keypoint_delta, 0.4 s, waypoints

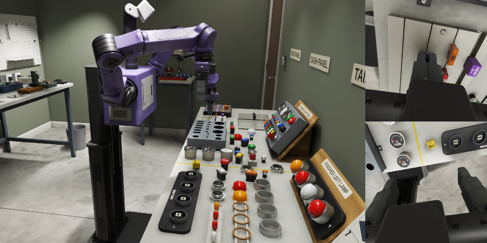R 75 217 1076, 0 100 0, -17 0 -99, 94. L 176 469 1770, 0 100 0, 99 0 -17, 4. Base. Camera 520, 0 29 96, 100 -1 0

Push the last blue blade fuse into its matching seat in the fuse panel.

R500500500499500501499499501 L499480588496499501505499500 B500500500
